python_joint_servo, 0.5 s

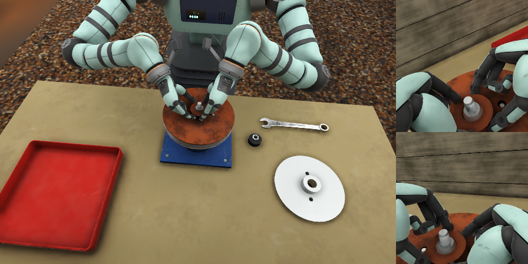R joints 59 48 -39 123 64 -71 115, 512 -13 162, 1 77 -64, 100 -2 -1, 22, tips 10 15 104, 12 62 105, 5 38 53. L joints 66 35 -35 119 79 -112 116, 510 10 161, -1 -43 -90, -100 1 0, 23, tips 9 -16 104, 12 -65 107, 5 -37 53. Torso joints 177. Base. Camera 905 14 638, -56 -2 -83, -7 100 3
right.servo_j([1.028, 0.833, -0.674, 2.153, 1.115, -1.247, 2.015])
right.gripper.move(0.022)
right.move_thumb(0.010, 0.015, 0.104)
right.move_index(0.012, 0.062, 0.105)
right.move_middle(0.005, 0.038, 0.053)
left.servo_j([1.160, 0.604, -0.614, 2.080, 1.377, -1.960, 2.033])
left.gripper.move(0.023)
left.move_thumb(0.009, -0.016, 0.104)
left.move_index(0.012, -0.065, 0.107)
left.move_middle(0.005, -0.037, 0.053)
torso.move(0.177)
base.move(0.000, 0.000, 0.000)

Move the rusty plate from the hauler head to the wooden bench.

right.servo_j([1.050, 0.833, -0.670, 2.159, 1.132, -1.263, 2.031])
right.gripper.move(0.007)
right.move_thumb(0.018, 0.052, 0.090)
right.move_index(0.019, 0.025, 0.088)
right.move_middle(0.005, 0.038, 0.052)
left.servo_j([1.191, 0.610, -0.607, 2.079, 1.412, -1.976, 2.051])
left.gripper.move(0.008)
left.move_thumb(0.017, -0.051, 0.090)
left.move_index(0.015, -0.038, 0.100)
